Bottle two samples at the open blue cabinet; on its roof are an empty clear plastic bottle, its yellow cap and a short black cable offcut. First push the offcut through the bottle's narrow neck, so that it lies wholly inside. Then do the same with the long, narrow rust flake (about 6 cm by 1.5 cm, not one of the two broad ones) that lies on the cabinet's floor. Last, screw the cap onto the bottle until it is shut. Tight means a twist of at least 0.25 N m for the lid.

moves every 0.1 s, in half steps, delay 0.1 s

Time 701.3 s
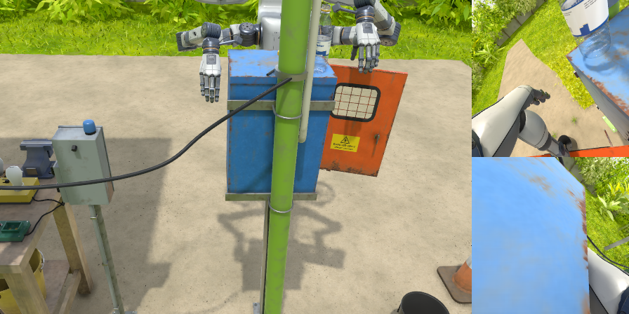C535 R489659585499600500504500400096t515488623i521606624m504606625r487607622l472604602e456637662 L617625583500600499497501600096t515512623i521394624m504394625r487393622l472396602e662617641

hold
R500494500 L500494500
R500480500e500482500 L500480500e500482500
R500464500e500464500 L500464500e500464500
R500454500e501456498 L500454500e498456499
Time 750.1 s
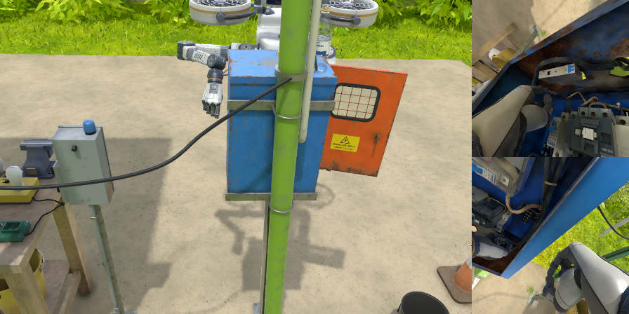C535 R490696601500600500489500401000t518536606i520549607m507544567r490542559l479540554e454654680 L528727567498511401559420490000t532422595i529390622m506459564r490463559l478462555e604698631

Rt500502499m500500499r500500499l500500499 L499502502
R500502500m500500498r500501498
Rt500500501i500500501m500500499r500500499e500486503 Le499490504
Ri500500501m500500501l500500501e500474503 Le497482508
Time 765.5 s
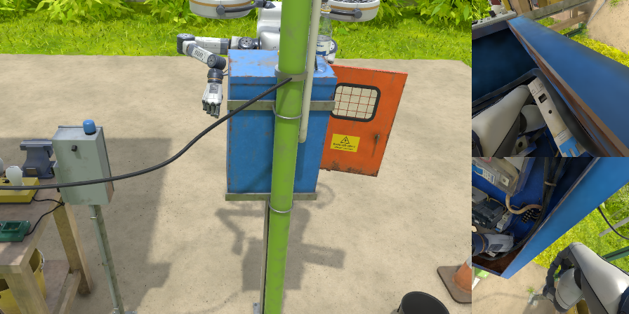C535 R490695601500600500489500401000t517536606i520549607m506544567r490542559l478541554e454647681 L530745556522536409597483516000t533422594i529390621m506459564r490463559l478462555e594696638

Rm500500501r500500501l501499500
Rl501499501 Li499501501
Rt500501500i500499500
Rt500502499i500498499m500500499 L501498498502502494500
Rr500500499l500501499 L501496498503504487500t500501501
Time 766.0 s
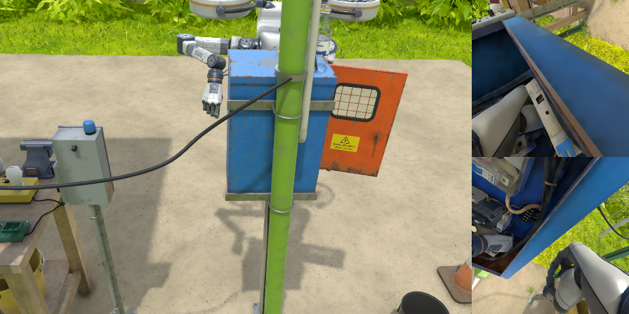C535 R490696601500600500489500401000t517536605i520549606m506544567r490542560l479540554e454647681 L530745556522535409597482516000t532422594i529389621m506459564r490463559l478462555e594695638

Rm500501498r500501498 L501492498502508484500
Rt501500500i500500501m500500499 L501492498501512483500
Rm500500501r499500500 L501492498498514483500t500500501
Rr500499502l500499501 L500492500500516484500
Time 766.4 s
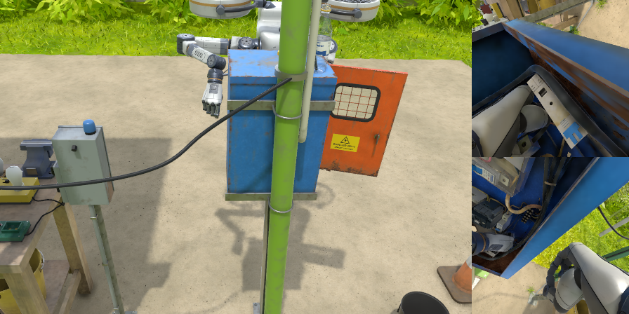C535 R490696601500600500489500401000t518536605i520549607m506544565r490542558l478541553e454647681 L530743556519532407594468508000t533422595i528389621m506459564r490463559l478462555e596693635

Rt500501500i500499499m500500502 L502492501500516484500
Rt500502499i500498498m500500501r500500501 L500494503500516487500
Rm500500499r500501499l501500499 L499494504503512487500i500501500
Rt500501500i500499500m500500498r500501498l501501499 L498494506507508488500t500500499
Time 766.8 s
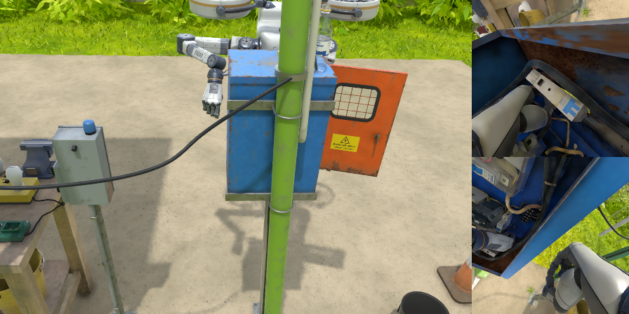C535 R490695601500600500489500401000t518536605i520549606m506544567r490542560l478540554e454647681 L530742556512531406591459498000t533422596i528390622m506459564r490463559l478462555e599690632

Ri500500501m500500499r500500499 L499494507509504489500
Ri500500501m500500501r500499501l500500501 L502496507509502492500
Ri500500499m500500502 L501498506507500495500
Rt500502499i500498498
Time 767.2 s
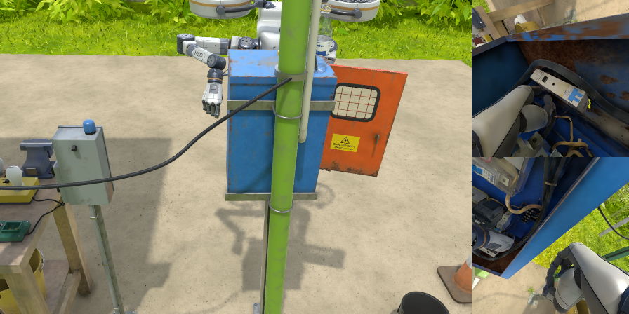C535 R490696601500600500489500401000t518536606i520549607m507544566r490542559l479541554e454647681 L530741558512535407588452493000t533422595i528391622m506459564r490463559l478462555e599687630

Rm500500499r500501499l500500499
hold
Rt501500500i500499500
Rt501500500m500500501l501500500 L498494499504498498500
Rt501500500r500499501l501500501 L498488499508494493500
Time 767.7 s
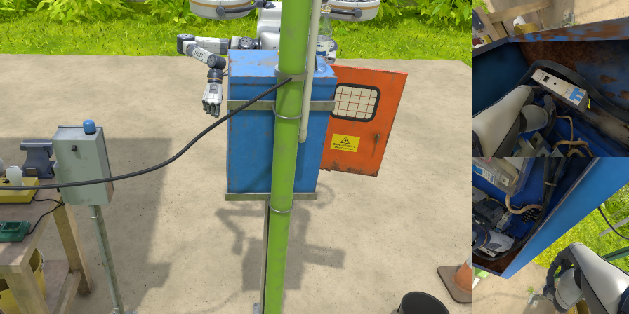C535 R490695601500600500489500401000t518536605i520549607m507544566r490542559l478541553e454647681 L530741558513536408587452493000t533422595i528391622m506459564r490463559l478462555e599687629

Rt500501500m500500502 L500486500510492490500
Rl500500501 L500490503513494490500
Rt500502499i501498499 L503492502512494491500
Rt500501499i500499499m500500499r499501499l500500499 L505492504512494491500
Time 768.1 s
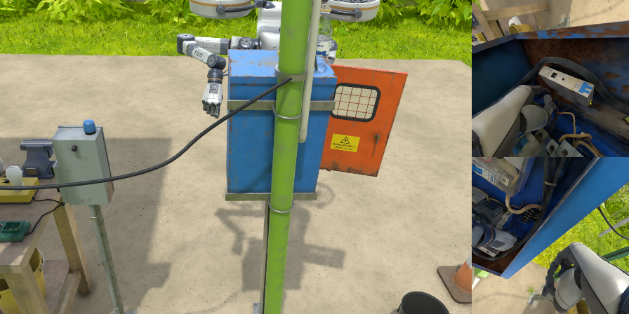C535 R490696601500600500489500401000t518536606i520549607m507544568r490541560l479540554e454647681 L530738558520543412584446493000t533422595i529390621m506459564r490463559l478462555e595683628

Rm500500499r499500500l501500500
Rm499500500 L500498500502498497500
Ri500500499m500500501r500500501l500500501
Ri500500499
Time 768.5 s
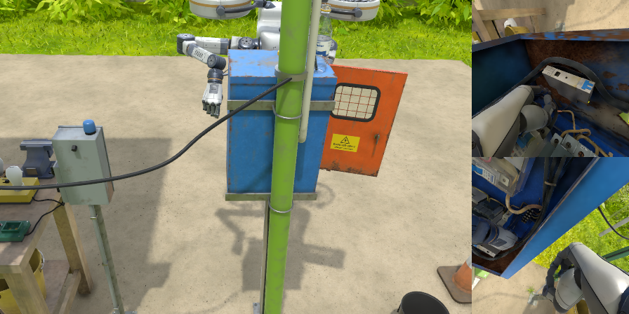C535 R490695601500600500489500401000t518536605i520549607m506544567r490541560l479540554e454647681 L531738559524545414582444493000t533422595i529390621m506459564r490463559l478462555e593681628

Ri500499500 L501500498499500502500
Ri500499500 L502500501492502501500
Rt500502499i500498499m500500499r500500499l501500499 L503502502484506498500
Rm500500498r500500498 L503502502478506496500e513524510
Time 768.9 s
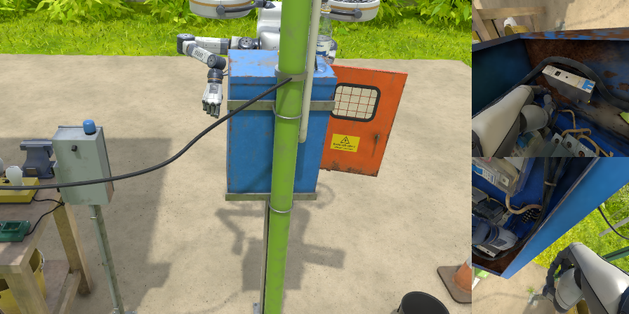C535 R490696601500600500489500401000t518536605i520549607m507544568r490542560l478540555e454647681 L531738559522542412582444494000t533422595i529390621m506459564r490463559l478462555e595683628

Rt500501500i500499500l500501498 L502502501477504494500
Rt500500501m500500499r500500499l500500499 L502502497479504494500
Rm500500501r500500501l500500501 L502502494479504494500e499518512
L503504492481502498500
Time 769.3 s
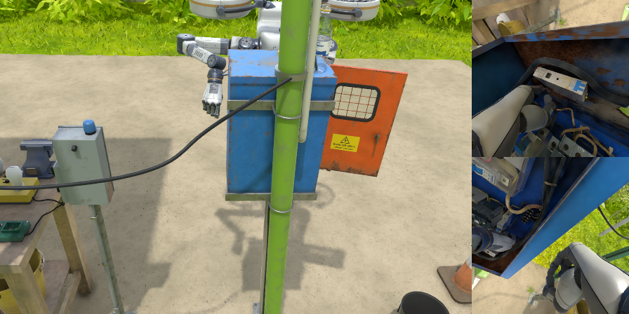C535 R490696601500600500489500401000t518536606i520549607m507544566r490542559l478541553e454647681 L532738558521524405579439502000t533422595i529390621m506459564r490463559l478462555e596687630

Rt500502499i500498499 L499504494483500505500e498524519
Rm500500499r500500499l501500499 L502508494490494510500
L504510495498490516500
Rt500500499i500500499 L504508495500494513500
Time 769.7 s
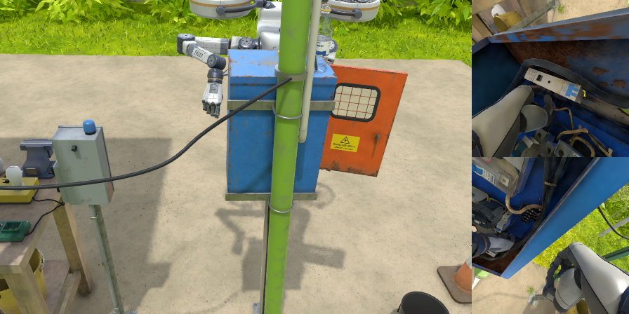C535 R490695601500600500489500401000t518536606i520548607m507544566r490542559l478541554e454647681 L532739557522518404582444508000t533422594i529390621m506459564r490463559l478462555e595691634

Rm500500501r500500501l500500501 L502508497501498506500
hold
Rt500501500m499500502 Lt500500501
Rt500502499i500498499m499500500
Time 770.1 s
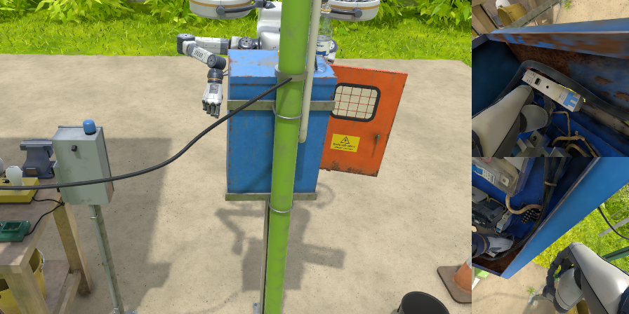C535 R490695601500600500489500401000t517536605i520549606m506544567r490542560l478541554e454647681 L532740557523519405585448510000t533422594i528390621m506459564r490463559l478462555e595692634

Rm500500499r500501499l501500499
Rm500501498r500501498
Rt500500501i500500501 L500500500503500500500
Rm500500501r500499500 L499500502504502501500
Rr500499501l500500501 L496500502507506501500
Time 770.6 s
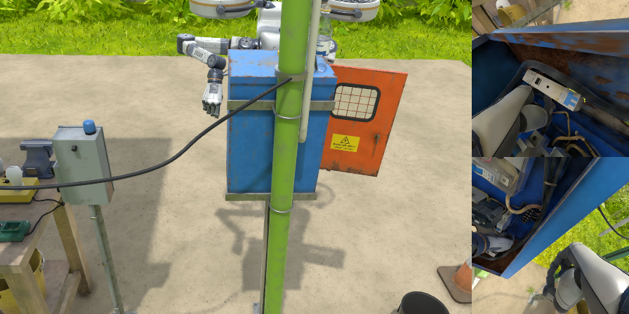C535 R490696601500600500489500401000t517536606i520549607m506544566r490542559l479541553e454647681 L532740557522521405585448507000t533422595i528391622m506459564r490463559l478462555e595692634

Rt500502499i500498499 L495500503509508502500
Ri500498498m500500499r499500500l500501500 L495500503510508503500
Rr500501499 L495500503510508503500
Rt501500500i500500499l500500499 L496500502510508503500
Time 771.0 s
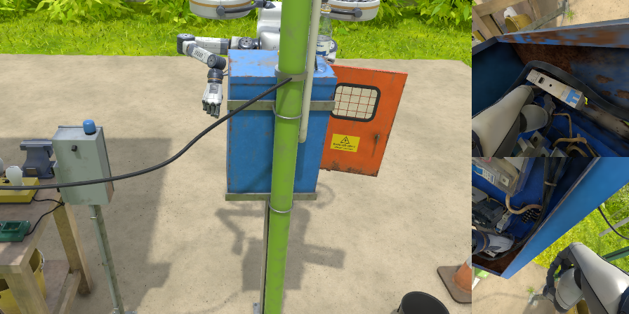C535 R490696601500600500489500401000t517536605i520548606m507544566r490542559l478541554e454647681 L531740558516528405586449499000t533422595i528391622m506459564r490463559l478462555e598690632

Rm500500501r500500501l500499500 L496500502510506503500
L496500502506504502500
Rt500501500i500499500m500500502l501499501
Rt500502499i500498499m499500500r500500499l501500500
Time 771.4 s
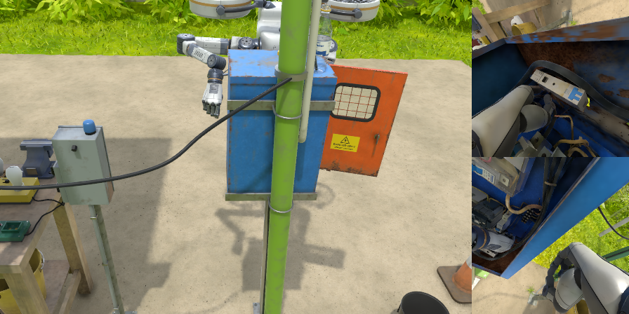C535 R490695601500600500489500401000t518536605i520549607m506544567r490542559l479540554e454647681 L530741558512533406586450494000t533422595i528391622m506459564r490463559l478462555e599689631

Rm500500499
Rm500500498r500501498l500501499
Rt500500501i500499500m500500499r500500499 L499496502499504502500
Rt500500501i500500501m500500501r500500501l500500501 L497492500495508503500
Rt500501500i500500501 L497496495489508504500
Rt500501499i500499499m500500502 L495502493487506507500
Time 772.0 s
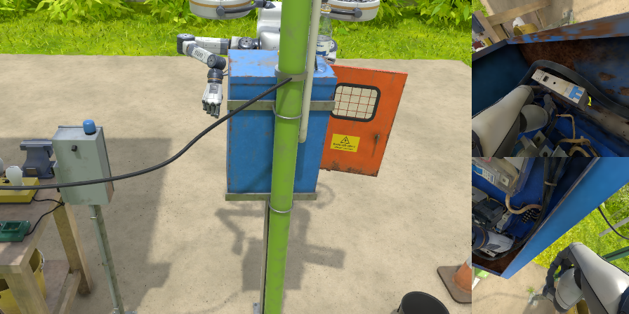C535 R490695601500600500489500401000t518536606i520549607m507544566r490542559l478540554e454647681 L529739558508529405587452492000t533422595i528391622m506459564r490463559l478462555e601690631

Rt500502498i500498498m500501500 L496504492487502507500
Rm500500499r500500499l500500499 L499504492491498505500
Rt500501499i500499499m500500498r500500498l500501498 L501504493495490506500
Rt500500501i500499500m500499500r500500499l500500499 L504504495501484508500
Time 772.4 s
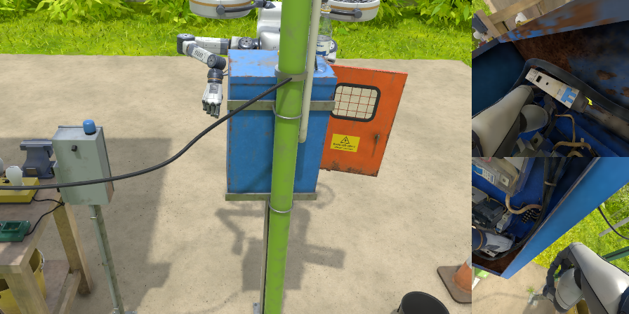C535 R490695601500600500489500401000t517537605i520549606m507544566r490542559l478541553e454647681 L529740556508522403590456497000t533422595i529389621m506459564r490463559l478462555e599693634

Rt500500501i500500501m500500501r500500501l501500501 L505506497504482508500
Ri500499500m500500502 L506506499503482505500
Rt500501499 L509502502500488500500
Rt500502498i500498498m499500500r500500499 L509500502497496495500i499502501
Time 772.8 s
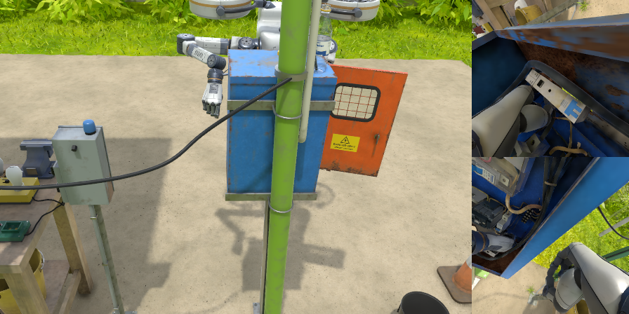C535 R490695601500600500489500401000t517536606i520549607m507544567r490542560l479541554e454647681 L530741556518525405591459507000t532422594i529389621m506459564r490463559l478462555e596695636

Rm500500499l500500499 L508496503497500490500
Rt500501499i500499499m500501498r500500498 L505494504503500487500i499502501
Rt501500500i500501500m500500499r500500499 L503492502505500487500
Ri500501500m500500501r500500501l500500501 L502492504508500486500
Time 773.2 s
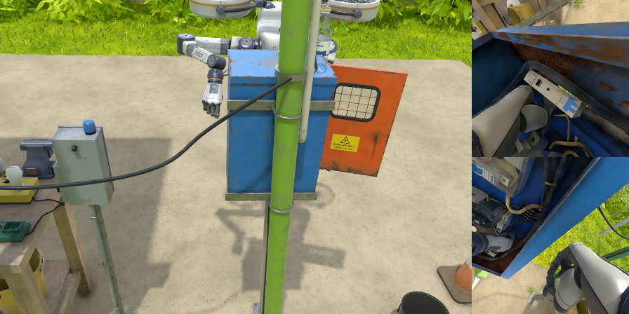C535 R490695601500600500489500401000t517536605i520549607m507544566r490542558l478541553e454647681 L531740557521524405587451506000t532422595i529390621m506459564r490463559l478462555e596694635

Ri500499500 L503494502510500485500
Rt500502499i500498499 L502494501510500487500
Rm500500499r500500499l500500499 L500494500511502493500
L498494499510502497500
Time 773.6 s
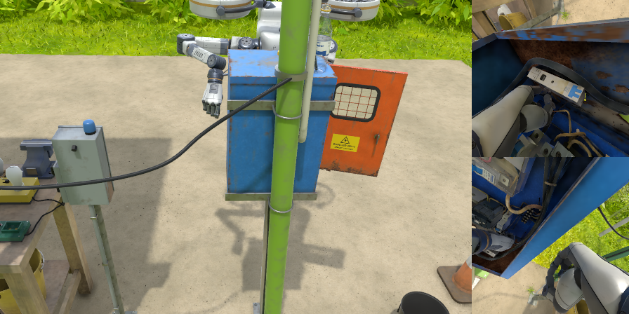C535 R490695601500600500489500401000t518537605i520549607m507544567r490542560l478541554e454647681 L532739557522529407582443502000t532422595i529391622m506459564r490463559l478462555e595691633

Rt500500501i500499500 L497494500510500500500
Rm500500501l501500500 L496494502510500500500
Rr500500501l501500501 L496494502510502500500i500500499
Rt500501499m500500502 L498496503510502500500
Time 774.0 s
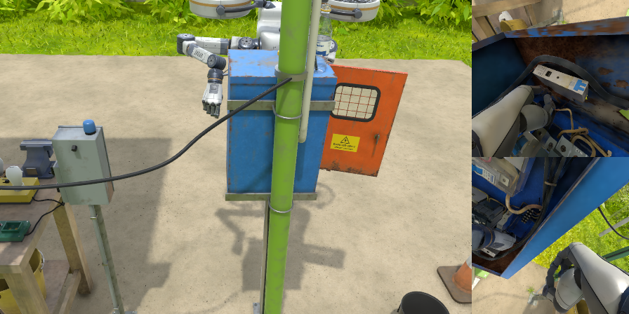C535 R490696601500600500489500401000t518536606i520549607m507544566r490542559l478540553e454647681 L531738558522535409582443498000t532422595i529391622m506459564r490463559l478462555e595689632

Rt500502499i500498499m499500500 L499498502507502501500
Rm500500499r499500499l500500499 Li499500500
Ri500499499m500501498l500501499 Li499499500
Rt500501500m500500499l500500499 L500500500i499501501
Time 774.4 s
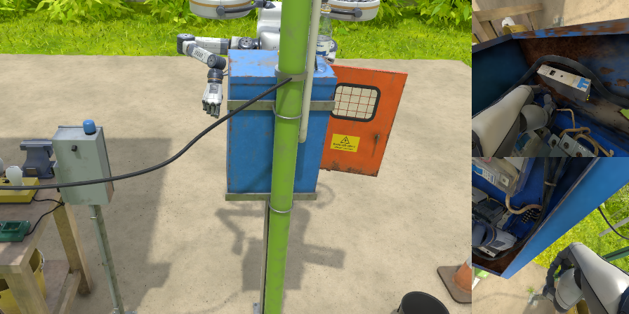C535 R490695601500600500489500401000t518536605i520548607m507544566r490542559l478541553e454647681 L531738558521539410582443494000t532422595i529390621m506459564r490463559l478462555e595688631

Rt501500500i500500499m500500501r500500501l500500501
Rt501500500 L499500502494504498500i500501501
Rt500500499m500500502 L499500502486508499500
Rt500501500r500500501 L499502502482508501500
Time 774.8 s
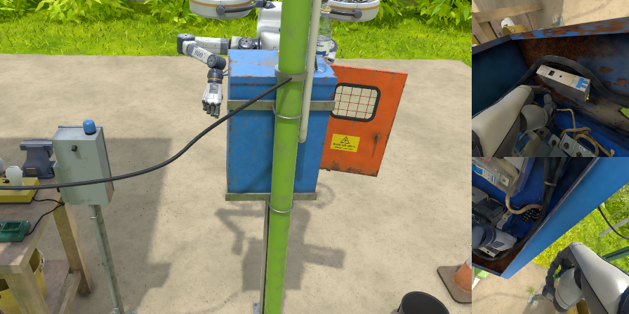C535 R490696601500600500489500401000t518536605i520549606m507544567r490542560l478541554e454647681 L531738558518532407581442495000t532422595i529390621m506459564r490463559l478462555e596689632

Rt500502499i501498499m500500499r500500499l501500500 L499504502480504502500
Ri500498499l501500499 L499506502481500508500
Rm500500498r500501498 L500508500485496513500i499500500
Rt499500500i499500500 L501508496488494516500
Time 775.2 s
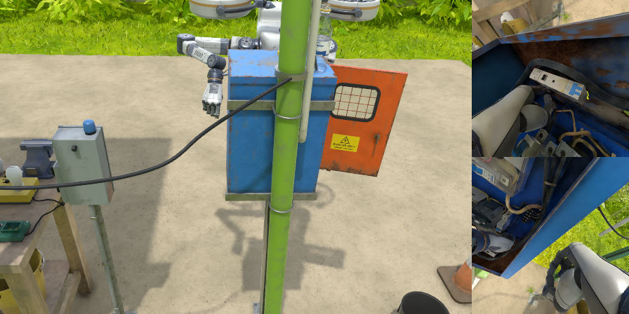C535 R490695601500600500489500401000t518537605i520549606m507544566r490542559l479541553e454647681 L530739558516522404584447502000t532422595i529391622m506459564r490463559l478462555e598693635

Rt499500500m500500501r500500501 L499510492490496515500
Rt500500501l500500501 L497508490495498513500
Rt500501500i500499500m500500502 L497506490499494512500
Rt501502499i501498499m499500500r500500499 L499506494503490512500e489496501
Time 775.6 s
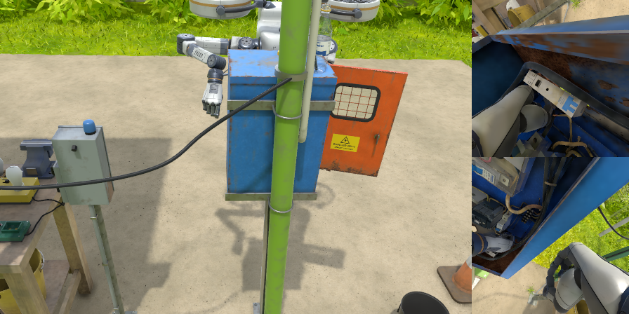C535 R490695601500600500489500401000t517536606i520549607m507544567r490542560l478541554e454647681 L530740556518520404589456507000t533422594i529390621m506459564r490463559l478462555e596695637

Rm500500499l500500499 L501506498503486515500
Ri500498499m500501498 L504506498504486518500e492498501
Rt500499500i499500500m500500499 L504506498504486518500
Rt500499500m500500501r500500501l501500500 L504506498500490513500
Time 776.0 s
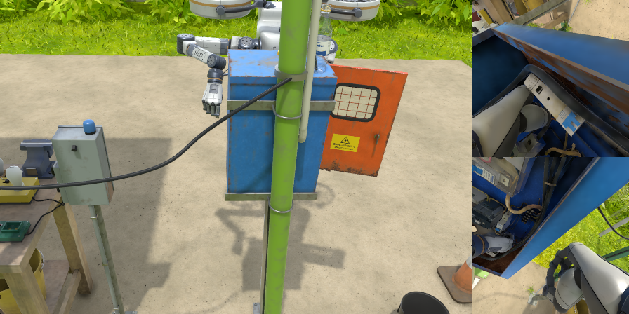C535 R490695601500600500489500401000t518536605i520549607m506544566r490542558l478541553e454647681 L531743557524526406593468515000t533422595i530390621m506459564r490463559l478462555e594695638

Rt500500501l501500501 L504506498501494506500i498501500
Rt500502499i500498499 L502500497500498497500i498501500
Rm500500499r500500499l501500500 L502496497500502490500
Rt500502499l500500499 L501494498500506487500
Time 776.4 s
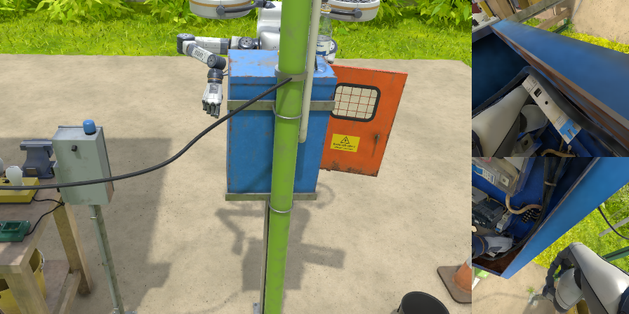C535 R490696601500600500489500401000t518537605i520549607m506544566r490542559l479541554e454647681 L531742556525525406592464515000t533422595i529390621m506459564r490463559l478462555e594695638

Rt500501500i500499500r500501498 L501494498498506486500
Rt500500501i500500499r499500500 L500494500498508486500i499501501
Rt501500500i500500499m500500501r500500501l500500501 L500496500499508489500
Rt500500499i500500499m500500502r500499502 L500496503502506491500
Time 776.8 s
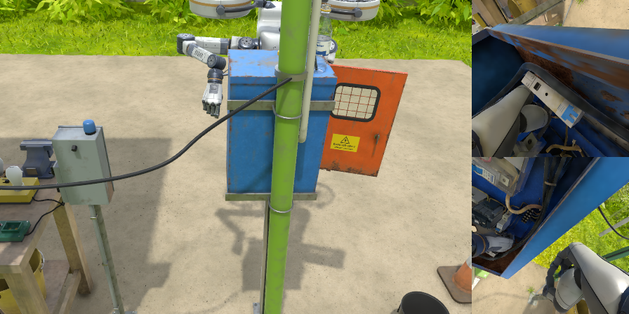C535 R490696601500600500489500401000t518536606i520549606m507544566r490542559l478541553e454647681 L531741556522521405589456510000t533422595i528390621m506459564r490463559l478462555e595694636

Rt500502498i500498499 L499496504505502494500
Rt500502499m500500499r500500499l501500500 L500496503508502493500
Rr500501498l501500499 L499496504509506495500i500501500
Rt500500501i500500501r500501499 L500496503512506494500
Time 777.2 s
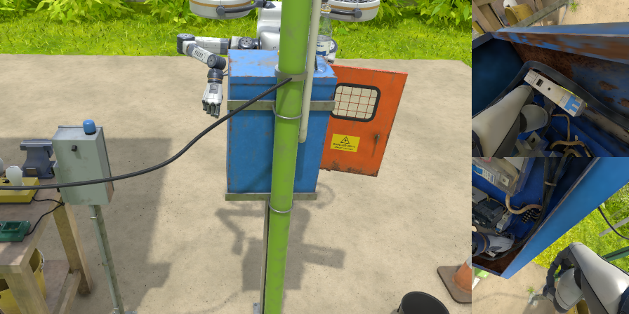C535 R490696601500600500489500401000t518537605i520549606m507544566r490542559l479541553e454647681 L531741557520526406587451504000t533422595i528391622m506459564r490463559l478462555e596693634

Rm500500501l500500501 L499496502514504495500i501500500
Rr500500501l500500501 L499496502514502495500
Rt500502499i500498499 L499498504514502495500
Ri500498498m500500499r499500500l500500499 L496498505511502496500
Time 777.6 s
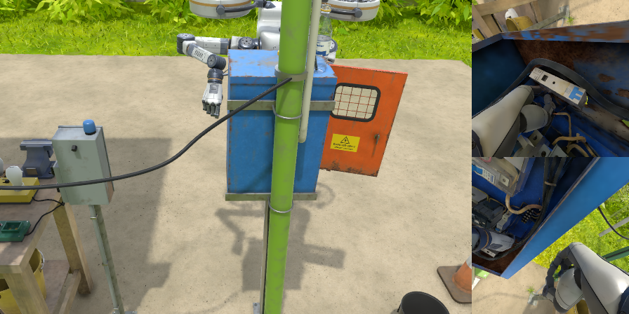C535 R490696601500600500489500401000t518536606i520549607m507544567r490542559l478541554e454647681 L531740558519534408585448498000t533422595i528391622m506459564r490463559l478462555e597690632

Rr500500499 L499498504510500497500
Rt500501499i500499499m500501498r500500498 L500498503507500498500
Rt501500500i500501500m500501500r500500499 Li500499499
Rt501500500i500501500m500500501r500500501l501500501
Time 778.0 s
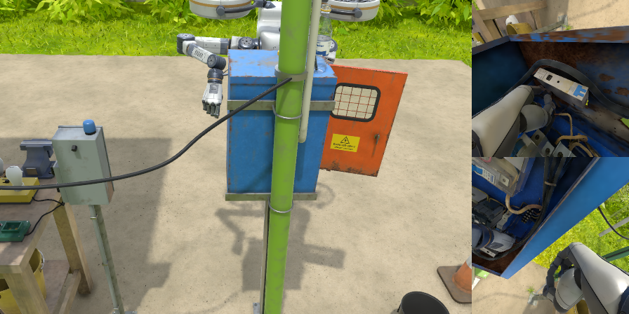C535 R490696601500600500489500401000t518536605i520549607m507545565r490542558l478541553e454647681 L531740558519538410584446495000t533422595i529391621m506459564r490463559l478462555e596688631

Rt500501500i500499500m500499502
Rt500502499i500498499
Rm499500500r500500499 L497496500502498497500
Rt500501500m500501499l500500499 L497490500503498492500
Rt500500501i500499500r500500499 L500488497503498492500
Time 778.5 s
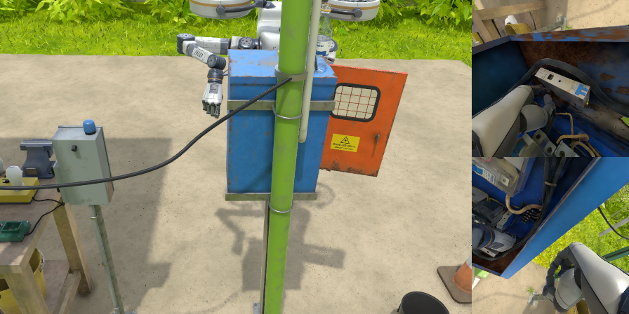C535 R490695601500600500489500401000t518537605i520549606m506544566r490542559l479540554e454647681 L531739558521539410583444495000t533422595i528390621m506459564r490463559l478462555e595687631

Rt500500501m500500501r500500501l500500501 L502492497503500492500
Rt500500499 L501494498504500495500
Rt500502498i500498498
Rm500500499r500500499l500500499
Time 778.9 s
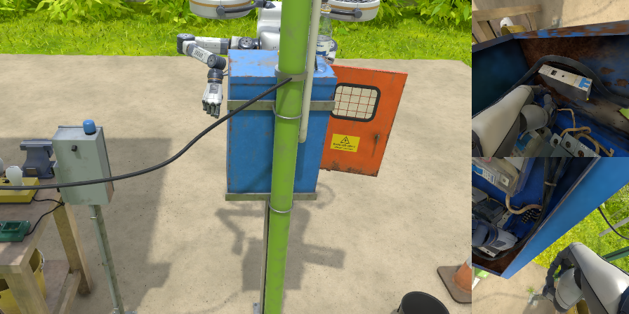C535 R490696601500600500489500401000t518537605i520549606m506544567r490542560l478540554e454647681 L531738558523540411581441494000t533422595i529390621m506459564r490463559l478462555e594686630

Rt500502499i500498499 Li500501501
Rt500500501i500500501 L500500500498500499500
Rm500500501r499500500l501500500 L500500500492504497500
Rr500500501l501500501 L503500500485508496500
Rt500502499i500498498 L503500500482510494500
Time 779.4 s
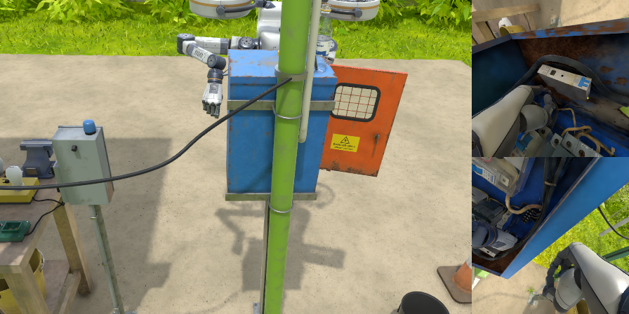C535 R490696601500600500489500401000t518536606i520549607m507544567r490542559l479540554e454647681 L531738558520533408579439496000t533422595i529390621m506459564r490463559l478462555e595687631

Rm500500499r500500499l500501500 L502500497481506492500
Rl500501499 L504502495481502495500
Rt501500500i500500499l500500499 L507504495482496501500
Ri500500501m500500501r500500501l500499500 L508506496485492506500
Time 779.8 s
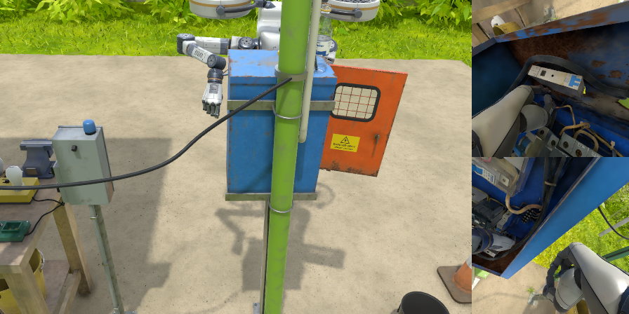C535 R490695601500600500489500401000t518536605i520549606m507544566r490542558l478541553e454647681 L532738557520521404578437503000t533422595i529390621m506459564r490463559l478462555e595689632

Ri500500501l501499501 L508506496489490511500
Rt500501500i500499500m500500502 L508508493493490512500
Rt500502499i501498498m499500500 L507508491497492510500t500501500
Rm500500499r500500499l500501499 L506508489
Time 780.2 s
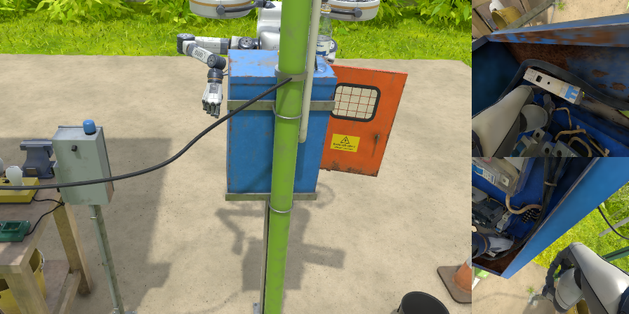C535 R490695601500600500489500401000t518536606i520549607m506544567r490542560l479540554e454647681 L533739557524518405582444510000t532421593i529390621m506459564r490463559l478462555e595692634

Ri500498499m500501498r500500498 L505506491500498503500
Rt499500500i499500500r500500499 L505504494502498501500i499501500
Rt499500500m500500501l500500501 L505502494t501503503
Rt500501500r500500501 Lt501503504
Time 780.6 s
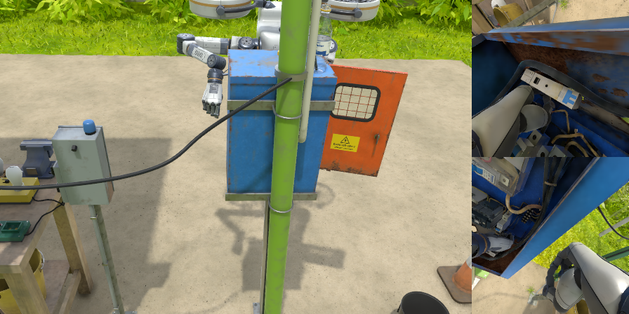C535 R490695601500600500489500401000t517536605i520549607m506545565r490542558l478541553e454647681 L533740557525519405583445511000t533421592i528392622m506459564r490463559l478462555e594692635

Rm500499502r500500502 Li501499499
Rt501502499i501498499m500500501r500500501l501500500 Lt500503504
Rm500500499r500500499l501500499 Lt500504504
Rm500501498 L502500497502500501500t499504504i501498500
Rt500499500i499500500l500500499 L500502497503500505500
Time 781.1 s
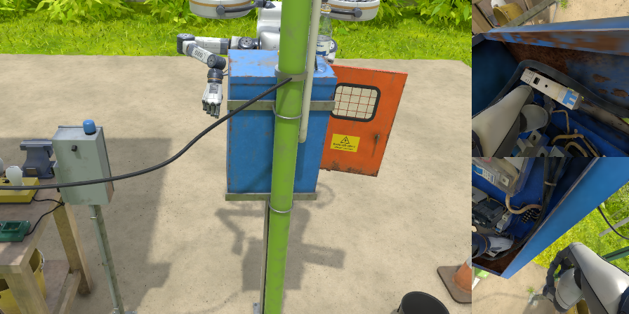C535 R490695601500600500489500401000t518537605i520549607m506544567r490542559l479541554e454647681 L533740557525519405583445511000t533421593i528392621m506459564r490463559l478462555e594692635

Ri499500500m500500501r499500500l500500501 L498502499502500507500i502498500
Rr500500501 L496502499502502507500i502497499
Rt500502499i500498499r500500501 L494502501504506508500i502496499
Rm500500499r500500499l500500499 L493502502505508509500i502495498
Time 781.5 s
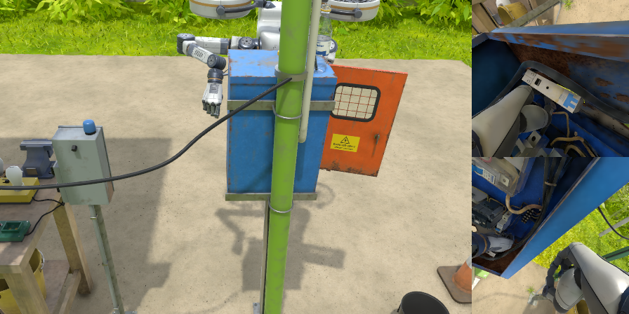C535 R490695601500600500489500401000t518536605i520549607m507544567r490542559l478541554e454647681 L532740557522521405586450509000t533424596i528392622m506459564r490463559l478462555e595692635

L494504501507510511500
Rt500501500i500499499r500501498 L493506499510512510500t500499499i502496498
Rt500500501i500500499r500501500l501500500 L494506498508512509500t500498498i501497499
Rt501500500i500501500m500500501r500500501l501500501 L491504498507512508500
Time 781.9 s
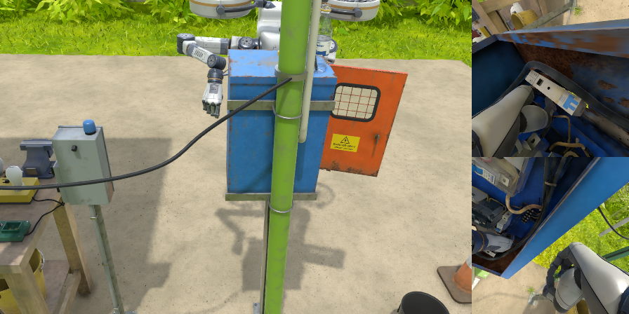C535 R490695601500600500489500401000t517536605i520549606m507544566r490542558l478541553e454647681 L530741557512528405590457498000t532424596i529391622m506459564r490463559l478462555e599692633

Rt500501500i500500501m500500502r500499502 Lt500498498i502497498
Rt500502499i500498499 Li501497498
Rt500502499m500500499r500500499 Li501498499
Rl500500499
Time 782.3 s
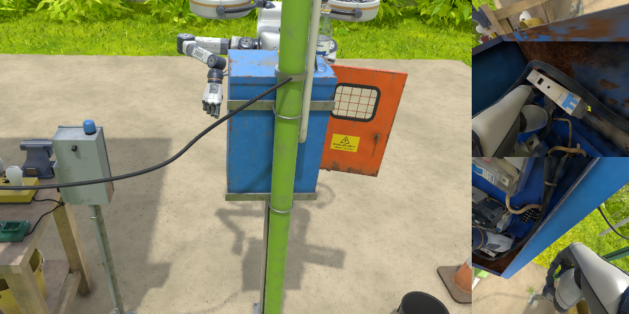C535 R490695601500600500489500401000t518537605i520549607m507544566r490542559l479541554e454647681 L529742557508530405591459495000t532422595i529389621m506459564r490463559l478462555e600692633

Rt501500500i500499500 Li501499500
Rt501500500m500500501r500500501l500499500 L498494499505498494500
Rt500500501l500500501 L497484500511496489500
Rt500501500m500500502 L499482502514494485500i500501500
L502486504515494484500
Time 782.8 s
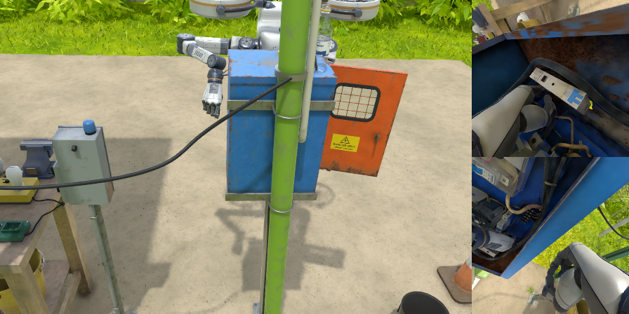C535 R490696601500600500489500401000t518536606i520549607m507544567r490542560l478540554e454647681 L529740557512535407589454494000t532422595i530388621m506459564r490463559l478462555e598688630

Rt500502498i500498498m499500500 L505490507515494484500i499502501
Rm500500499r500500499l501500499 L505492507514492485500
Rt500501499i500499499m500500498r500501498 L501494506510494490500
Rt500500501i500501500m500500499r500500499
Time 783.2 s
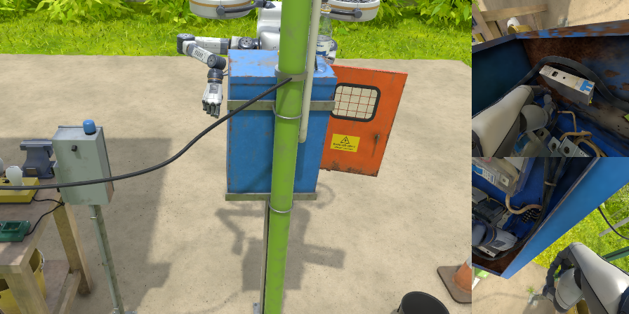C535 R490695601500600500489500401000t518537605i520548606m507544566r490542559l479541553e454647681 L530738559522543412583444493000t532422595i529390621m506459564r490463559l478462555e594683629

Ri500500501m500500501r500500501l500500501
Ri500499500
Rt500502499i500498499
Rm500500499r500500499l500500499 L500502500493504502500
